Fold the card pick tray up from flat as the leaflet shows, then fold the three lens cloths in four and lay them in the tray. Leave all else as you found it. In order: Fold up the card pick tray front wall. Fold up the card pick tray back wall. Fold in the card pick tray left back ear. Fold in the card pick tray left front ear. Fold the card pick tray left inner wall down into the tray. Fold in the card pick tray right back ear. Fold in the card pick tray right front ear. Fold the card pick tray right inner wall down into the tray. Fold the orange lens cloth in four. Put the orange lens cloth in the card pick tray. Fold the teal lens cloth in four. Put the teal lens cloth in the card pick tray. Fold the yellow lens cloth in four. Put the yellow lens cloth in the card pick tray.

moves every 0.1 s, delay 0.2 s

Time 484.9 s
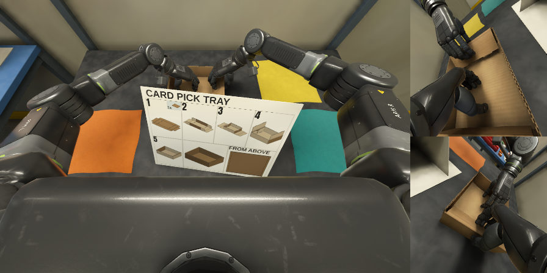C567 R515632367500600500400500502031t515525624i521570625m504573625r487570621l473572610e588571312 L477639369500600501403500477050t514485625i522419625m503422625r488420622l472418609e406582306 E500566

R501510500t504534486i500484495m500492498 L498514497i499500500
R500510500t504532486i499484495 Lt500499500
R498509499500498500500t503532486i499482495m500491498r500496500l500496500 Lm500498500
R496509499t503529487i499481494m500492498r500495500l500495500 L497514498t501498500i500500501
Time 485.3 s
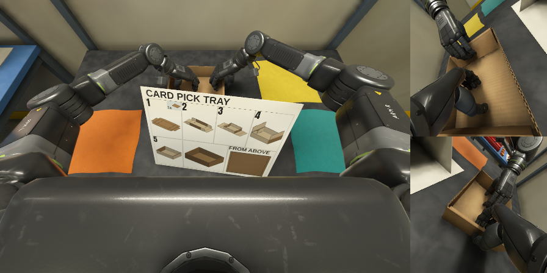C567 R517634368501600500400501501017t516535621i521566624m504567623r487570621l473572610e587572312 L477639369500600501403500477050t514485625i521419625m504422625r488420622l472418609e406582306 E500566

R497510499
R498511500499499500500
R499512500499498500500 Lt502498500
R499513499499497499500 Li500501500m500501500
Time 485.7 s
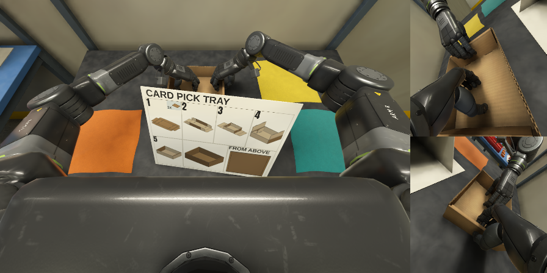C566 R517634368500600501400500499015t516535621i521566624m504566623r487566621l473568610e587572312 L477639369500600501403500477051t514486624i521420626m504420625r488420622l472418609e406582306 E500566

R500513499
R500514499499499499500
R501514499 Li500502500
R502514499 Lt503499500
